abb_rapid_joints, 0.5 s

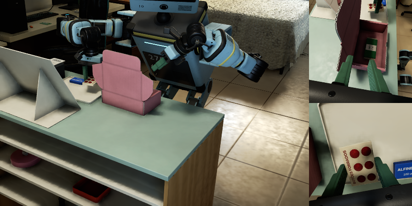R joints 133 39 -86 106 98 -97 56, 508 -169 61, 0 -1 -100, 20 -98 1, 54. L joints 124 53 -59 98 118 -82 -42, 537 186 209, 10 -69 -72, -99 0 -14, 30. Torso joints 258. Base. Camera 1739 851 726, -78 -44 -44, -50 86 3
T_ROB_R: MoveAbsJ [133.2,38.9,-86.2,105.9,97.6,-96.8,56.3], vmax, fine, tool0;
T_ROB_R: g_MoveTo 54.0;
T_ROB_L: MoveAbsJ [124.3,52.7,-58.7,98.2,118.0,-82.2,-42.2], vmax, fine, tool0;
T_ROB_L: g_MoveTo 30.0;
Set_torso [258.3];
Set_base [0.0,0.0,0.0];

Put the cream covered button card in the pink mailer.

T_ROB_R: MoveAbsJ [137.5,26.9,-84.2,100.7,101.9,-98.9,67.9], vmax, fine, tool0;
T_ROB_R: g_MoveTo 43.0;
T_ROB_L: MoveAbsJ [124.1,52.8,-58.7,98.3,118.0,-82.1,-42.4], vmax, fine, tool0;
Set_torso [259.8];
Set_base [0.0,0.1,0.0];
